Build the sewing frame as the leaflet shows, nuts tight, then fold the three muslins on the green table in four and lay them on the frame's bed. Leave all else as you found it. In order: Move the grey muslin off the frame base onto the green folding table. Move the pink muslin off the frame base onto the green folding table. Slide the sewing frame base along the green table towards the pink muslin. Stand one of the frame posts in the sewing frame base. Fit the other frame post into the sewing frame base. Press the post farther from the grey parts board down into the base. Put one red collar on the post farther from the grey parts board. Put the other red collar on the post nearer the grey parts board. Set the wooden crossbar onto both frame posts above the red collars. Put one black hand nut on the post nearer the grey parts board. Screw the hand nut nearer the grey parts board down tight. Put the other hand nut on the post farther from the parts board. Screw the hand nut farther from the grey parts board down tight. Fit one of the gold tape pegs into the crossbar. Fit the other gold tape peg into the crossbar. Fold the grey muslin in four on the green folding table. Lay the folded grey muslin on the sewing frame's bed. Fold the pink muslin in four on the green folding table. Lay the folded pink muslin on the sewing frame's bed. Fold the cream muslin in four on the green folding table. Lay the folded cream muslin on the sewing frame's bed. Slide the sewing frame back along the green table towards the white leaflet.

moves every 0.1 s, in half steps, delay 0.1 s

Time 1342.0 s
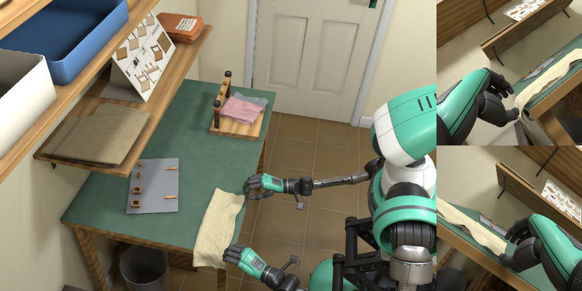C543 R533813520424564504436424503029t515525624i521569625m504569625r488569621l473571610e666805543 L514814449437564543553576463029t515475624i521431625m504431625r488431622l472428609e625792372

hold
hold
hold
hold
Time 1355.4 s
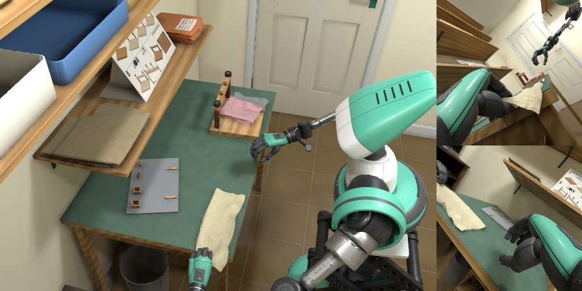C543 R544799557445582484421442477029t515525624i521569625m504569625r488569621l473571610e666748595 L494818456515548586491588453000t512463625i517450625m503451627r488453621l473451609e552776394

hold
Lt505474490
hold
L500494502
L503488506
L503484508500498500500
L504480510
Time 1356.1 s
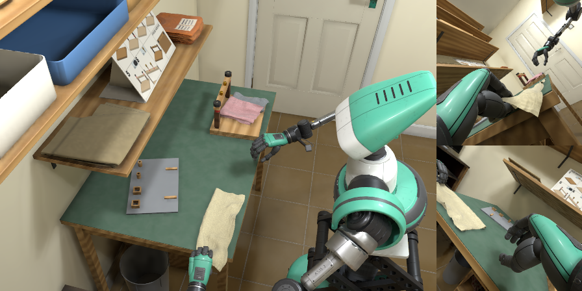C543 R544799557445582484421442477029t515525624i521569625m504569625r488569621l473571610e666748595 L494816457515548586492588453000t512463625i517450625m504451627r488453621l473451609e552776393

L504472513502498500500
L505468515502496500500
L505464519504496499500
L506460521504496499500
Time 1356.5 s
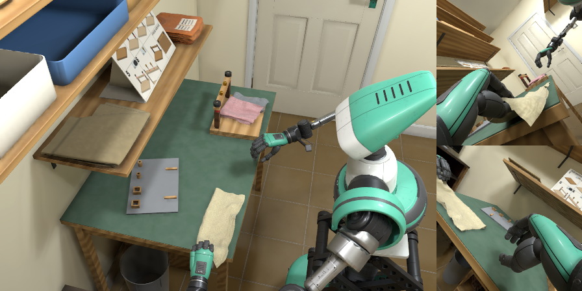C543 R544799557445582484421442477029t515525624i521569625m504569625r488569621l473571610e666748595 L494811459513548587493588453000t512463625i517450625m504451627r488453621l473451609e554775388

L508454525504496499500
L509452527502496500500
L509452527504496499500
L509452527504496499500
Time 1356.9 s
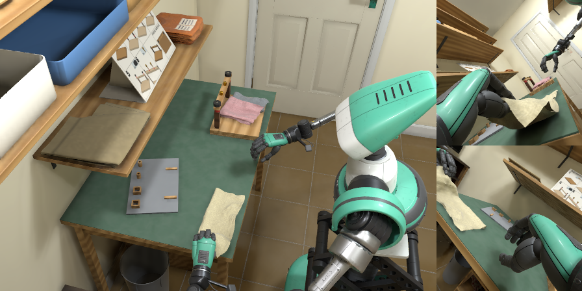C543 R544799557445582484421442477029t515525624i521569625m504569625r488569621l473571610e666748595 L496801465511546588494589455000t512463625i517450625m504451627r488453621l473451609e557772383

L509452529504494499500
L509452531504492501500
L512454533506490501500
L512454533506488501500
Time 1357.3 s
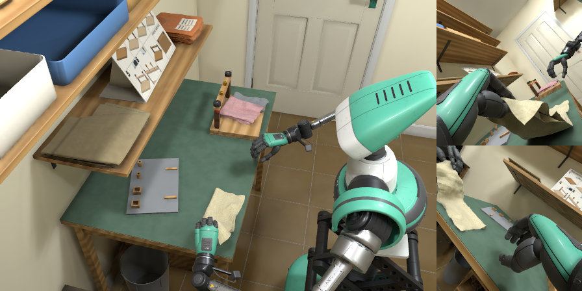C543 R544799557445582484421442477029t515525624i521569625m504569625r488569621l473571610e666748595 L497791471507543590496590457000t512463625i517450625m504451627r488453621l473451609e559770379

L512454533506488499500
L512456533506488499500e508490487
L512456535508490501500
L512456536506488501500
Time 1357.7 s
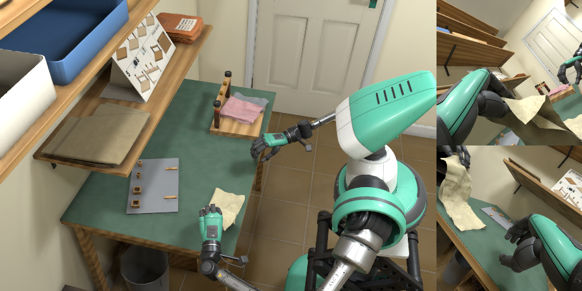C543 R544799557445582484421442477029t515525624i521569625m504569625r488569621l473571610e666748595 L499782478499539592500592461000t512463625i517450625m504451627r488453621l473451609e561769376

L512456536506488501500
L512456535506488501500
L512456535506488501500
L512454536504484499500
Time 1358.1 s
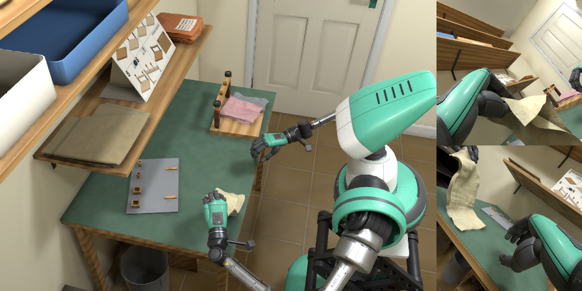C543 R544799557445582484421442477029t515525624i521569625m504569625r488569621l473571610e666748595 L501773485492535593503593465000t512463625i517450625m504451627r488453621l473451609e563769375

L513454538502482500500
L515452540502480500500
L517452540502480502500
L517454540500480502500
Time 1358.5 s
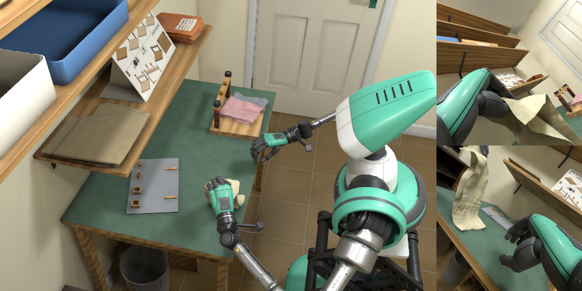C543 R544799557445582484421442477029t515525624i521569625m504569625r488569621l473571610e666748595 L504763493480534592508594467000t512463625i517450625m504451627r488453621l473451609e564770375

L515454538500480500500
L514456534500478500500
L513458526498478500500
L511458518496478499500
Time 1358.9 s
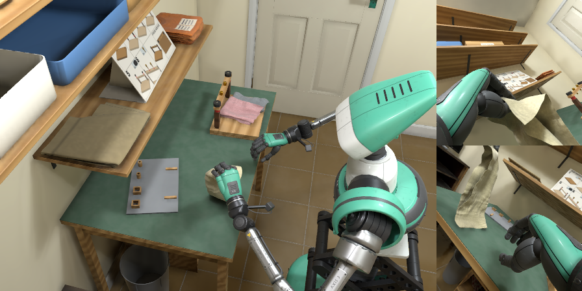C543 R544799557445582484421442477029t515525624i521569625m504569625r488569621l473571610e666748595 L506754500466535588512594468000t512463625i517450625m504451627r488453621l473451609e564774378

L511458514493476495500
L510460512493474493500
L512460512491474493500
L514462510491474495500
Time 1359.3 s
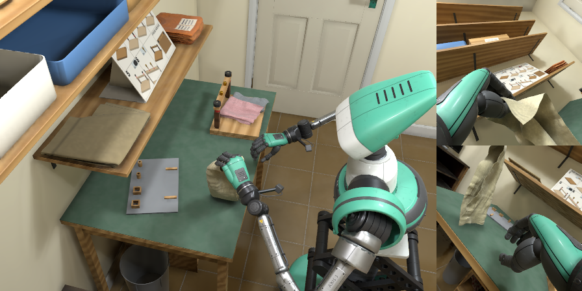C543 R544799557445582484421442477029t515525624i521569625m504569625r488569621l473571610e666748595 L508746503454541579522591466000t512463625i517450625m504451627r488453621l473451609e563777381

L513466508489474494500
L511470506489474494500
L509472503491474493500
L508474499493474493500
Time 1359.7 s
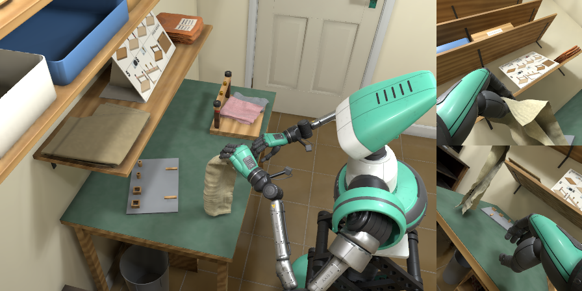C543 R544799557445582484421442477029t515525624i521569625m504569625r488569621l473571610e666748595 L510740504442548566532588464000t512463625i517450625m504451627r488453621l473451609e558778388

L507476491492474491500
L504478485492474491500
L501482480492474491500e471488533
L500482476492474491500
